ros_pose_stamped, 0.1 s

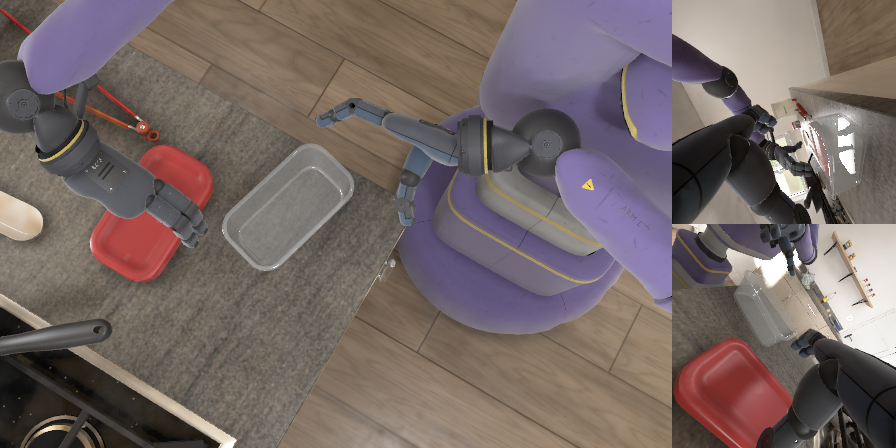R 504 -474 976, 21 9 -97, -2 100 8, 83, tips 17 -31 90, 26 113 92, 7 113 92. L 353 -270 1025, 84 -37 -40, 33 93 -15, 83, tips 17 30 90, 26 -113 92, 7 -113 92. Camera 563 -186 1799, -19 -10 -98, -51 86 1
right_pose: {position: {x: 0.5044, y: -0.4739, z: 0.9758}, orientation: {x: -0.006, y: 0.994, z: 0.042, w: 0.104}}
right_gripper: {position: 0.0826}
right_thumb: {thumb_x: 0.0168, thumb_y: -0.0305, thumb_z: 0.0899}
right_index: {index_x: 0.0263, index_y: 0.1129, index_z: 0.0920}
right_middle: {middle_x: 0.0072, middle_y: 0.1129, middle_z: 0.0920}
left_pose: {position: {x: 0.3528, y: -0.2701, z: 1.0255}, orientation: {x: 0.104, y: 0.832, z: -0.154, w: 0.523}}
left_gripper: {position: 0.0826}
left_thumb: {thumb_x: 0.0165, thumb_y: 0.0305, thumb_z: 0.0900}
left_index: {index_x: 0.0263, index_y: -0.1132, index_z: 0.0918}
left_middle: {middle_x: 0.0072, middle_y: -0.1132, middle_z: 0.0918}

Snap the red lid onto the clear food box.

right_pose: {position: {x: 0.5044, y: -0.4741, z: 0.9760}, orientation: {x: -0.005, y: 0.994, z: 0.042, w: 0.104}}
right_thumb: {thumb_x: 0.0168, thumb_y: -0.0306, thumb_z: 0.0898}
right_index: {index_x: 0.0263, index_y: 0.1132, index_z: 0.0917}
right_middle: {middle_x: 0.0072, middle_y: 0.1132, middle_z: 0.0917}
left_pose: {position: {x: 0.3446, y: -0.2903, z: 1.0206}, orientation: {x: 0.174, y: 0.805, z: -0.161, w: 0.544}}
left_thumb: {thumb_x: 0.0166, thumb_y: 0.0306, thumb_z: 0.0899}
left_index: {index_x: 0.0263, index_y: -0.1134, index_z: 0.0917}
left_middle: {middle_x: 0.0072, middle_y: -0.1132, middle_z: 0.0917}
